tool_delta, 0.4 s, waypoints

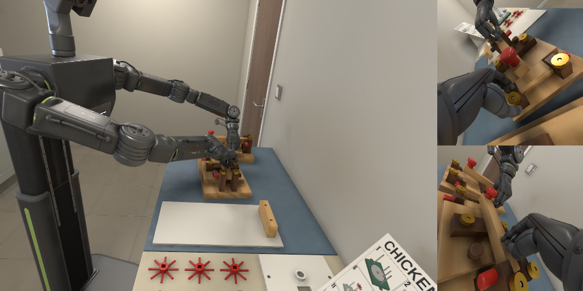R 82 499 916, 16 96 24, 56 -29 78, 0, tips 14 38 98, 22 43 106, 4 31 100, -8 35 51, -18 34 46. L 105 532 1121, 0 100 0, -15 0 99, 37, tips 13 -15 105, 20 -64 106, 5 -64 106, -8 -34 55, -18 -33 48. Base. Camera 1469, 4 41 91, 100 -10 0

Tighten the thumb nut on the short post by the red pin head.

R501495516503499500500t495496502i500499500m499509506r500500499l500500500 L497500465500500497499t499500500i500499500m500500500r500500500l500500501 B500500500
